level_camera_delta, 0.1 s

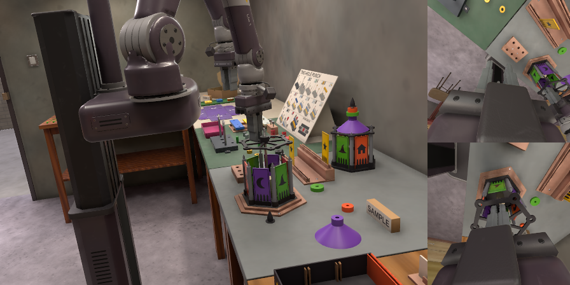R 90 287 1030, 0 100 -1, 80 1 60, 5. L 39 178 1321, 0 100 0, 63 0 -78, 26. Base. Camera 475, -3 27 96, 99 11 0

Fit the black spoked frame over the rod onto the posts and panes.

R500526500500500500495 L500500500 B500500500
